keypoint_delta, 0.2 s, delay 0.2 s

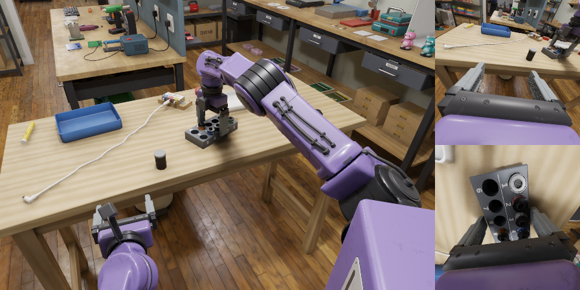R -17 541 864, -1 100 0, 72 1 -69, 94. L -205 506 463, -30 21 93, 95 0 31, 94. Camera 575, 0 58 81, 100 0 0

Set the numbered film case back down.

R504410493500500500500499500 L500500500
